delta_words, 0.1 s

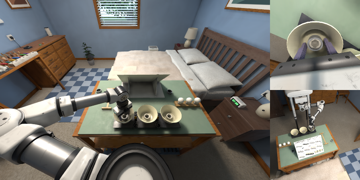R -73 562 313, 0 100 0, 74 0 68, 59. Base. Head 0 45. Camera 657, 0 71 71, 100 0 0

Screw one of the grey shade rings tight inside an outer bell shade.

R right 0 tipaway 0 close 40 B500500500
